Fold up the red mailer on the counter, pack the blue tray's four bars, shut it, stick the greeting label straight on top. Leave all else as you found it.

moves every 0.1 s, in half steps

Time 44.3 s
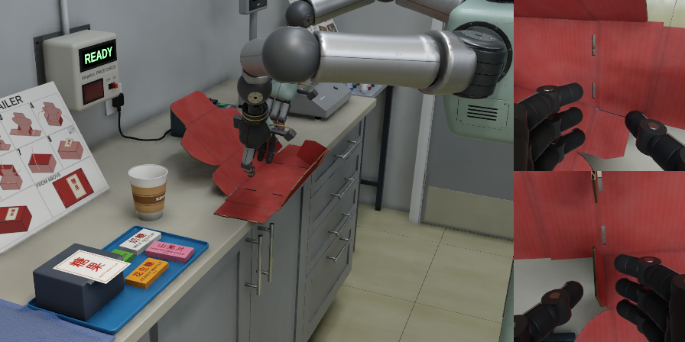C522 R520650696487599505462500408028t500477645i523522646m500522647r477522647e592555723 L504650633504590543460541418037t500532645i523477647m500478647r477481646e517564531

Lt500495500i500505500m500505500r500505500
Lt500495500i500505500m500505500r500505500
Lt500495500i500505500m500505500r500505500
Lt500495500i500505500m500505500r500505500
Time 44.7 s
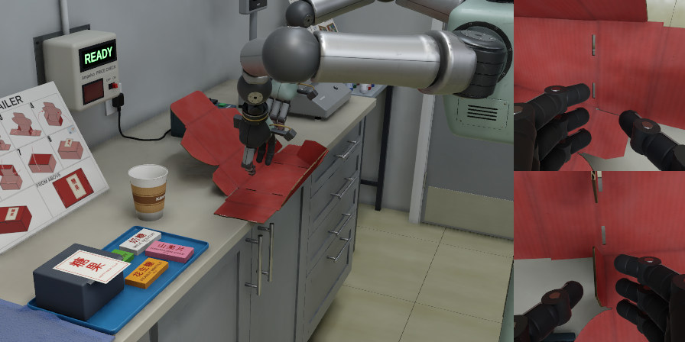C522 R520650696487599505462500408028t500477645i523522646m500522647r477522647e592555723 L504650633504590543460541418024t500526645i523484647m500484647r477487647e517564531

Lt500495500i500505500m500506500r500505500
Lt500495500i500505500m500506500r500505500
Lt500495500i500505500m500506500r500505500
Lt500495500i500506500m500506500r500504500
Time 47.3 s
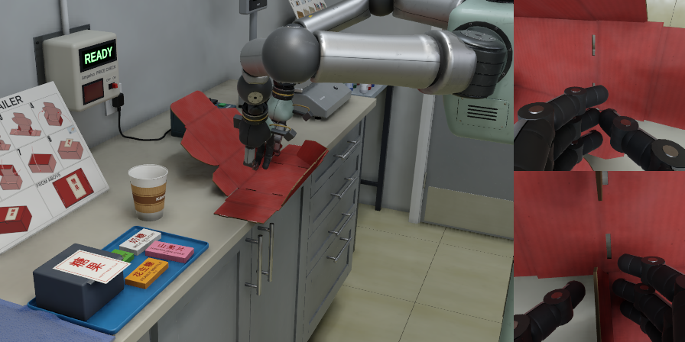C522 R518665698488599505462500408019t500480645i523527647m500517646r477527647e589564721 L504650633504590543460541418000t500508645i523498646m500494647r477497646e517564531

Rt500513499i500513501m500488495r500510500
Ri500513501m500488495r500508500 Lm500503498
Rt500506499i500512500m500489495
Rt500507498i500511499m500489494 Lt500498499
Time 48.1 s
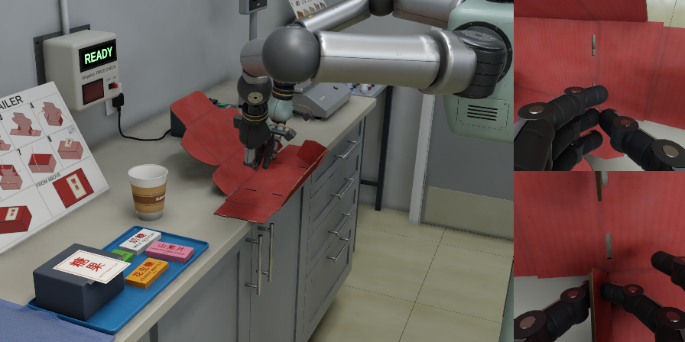C522 R518665698488599505462500408000t500492644i523553647m500508642r477537647e589564721 L504650633504590543460541418000t500508645i523498646m500494647r477497646e517564531

Rt500516492
hold
hold
R504500500 L504500496
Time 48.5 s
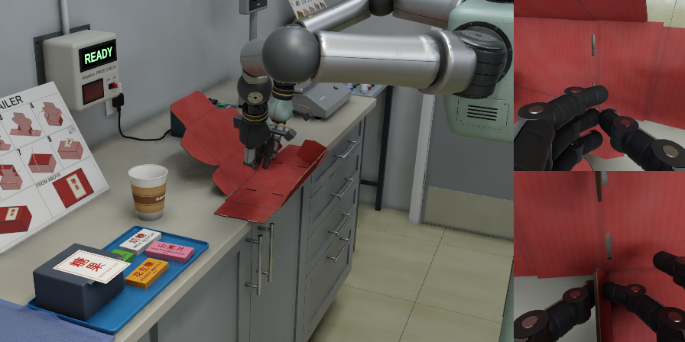C522 R518665698488599505462500408000t500494644i523554646m500509642r477537647e589564721 L504650633504590543460541418000t500508645i523498646m500494647r477497646e517564531

R513504493506500503500 L516508483504500500500
R521510486510500503500 L527516468508502501500
R526516482512502503500 L532518459510502503500
R524520482512502503500 L532518459510502503500
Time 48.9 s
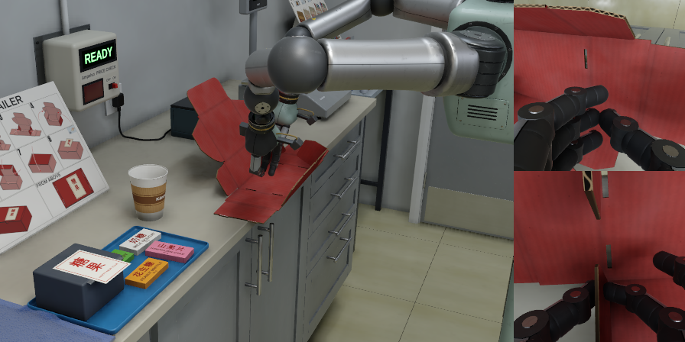C522 R521667696485598511461504408000t500494644i523554646m500509642r477537647e589564721 L508653627503588547458544420000t500508645i523498646m500494647r477497646e520567523

R519524488508502503500 L532520461510502501500
R513526493e493510493 L532520463510502501500
R508524499500500502500 L532520463510502503500
R506522501 L530520463510502503500
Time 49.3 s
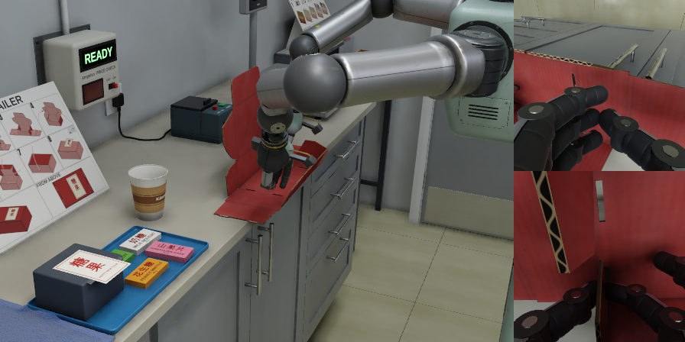C522 R523671694484598514460507408000t500495643i523554646m500510642r477537647e589565721 L514657619503585553457548424000t500508645i523498646m500494647r477497646e526571510

R506518503498500500500t500498500i500501501 L530520463510502501500
Rt500497500 L527518466510500501500
R504516502t500497500i500500502 L518510480
R504516502t500501499i500499502
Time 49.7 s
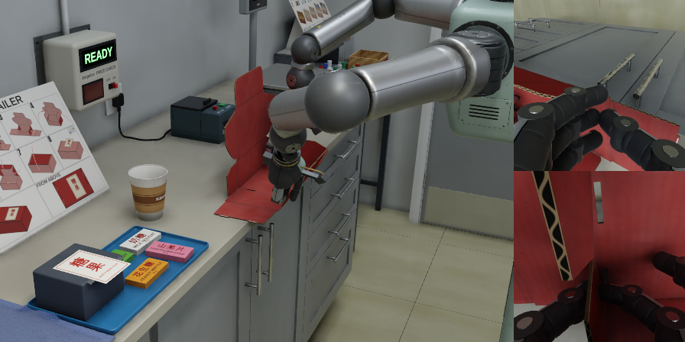C522 R523671694482598512460504408000t500489644i523553646m500505641r477537647e590566722 L520662611501581558456553428000t500508645i523498646m500494647r477497646e533575500

Rt500506498
Rt500510497
hold
hold
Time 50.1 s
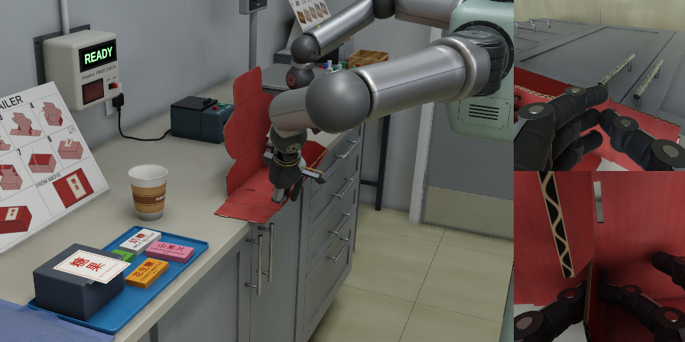C522 R523671694483598511461503408000t500490645i523553646m500505641r477537647e590566722 L520661611502581558456553428000t500508645i523498646m500494647r477497646e533575500

Rt500506498i500502500 L500500502
Rt500509497i500504500
Rt500512495i500505500
Rt500514494
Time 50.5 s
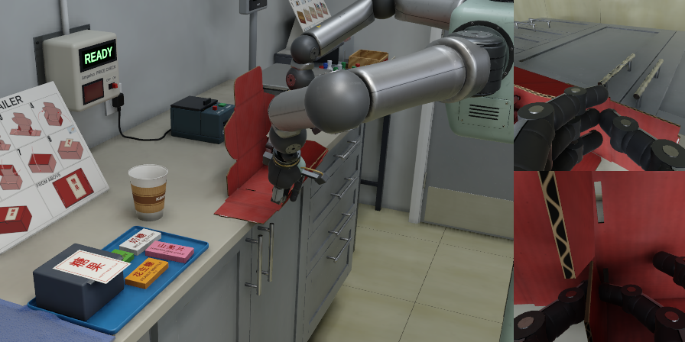C522 R523671694483598511460503408000t500491645i523553646m500506641r477537647e590566722 L519662611502581558456553428000t500508645i523498646m500494647r477497646e532575501

Rt500516493
Rt500517492i500502501
hold
L500498502
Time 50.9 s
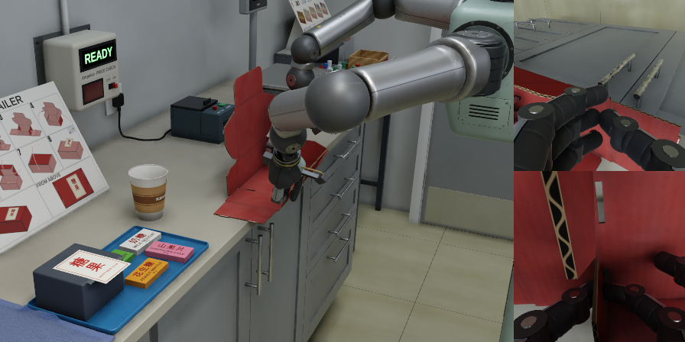C522 R523671694483598511460503408000t500493644i523554646m500508642r477537647e590566722 L519662611502581558456553428000t500508645i523498646m500494647r477497646e532575501

hold
hold
L539516490507502509500
R504516502502500500500 L576532483515504515500
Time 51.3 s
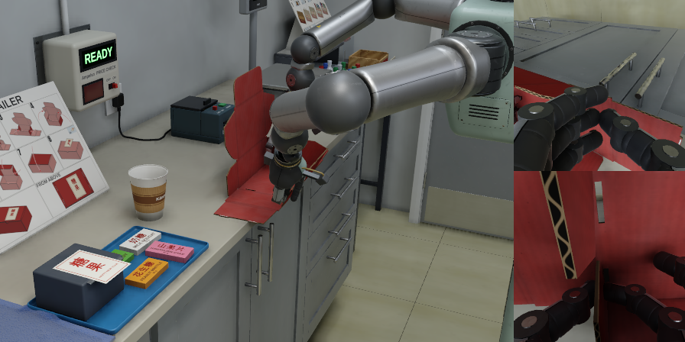C522 R523671694483598511460503408000t500494644i523554646m500509642r477537647e590566722 L520662611501581559455553428000t500508645i523498646m500494647r477497646e534576499

L579532493517502516500
R504516500502500500500 L557524517515502511500
L521516538513504507500e484518521
L487510549510504501500e468512537
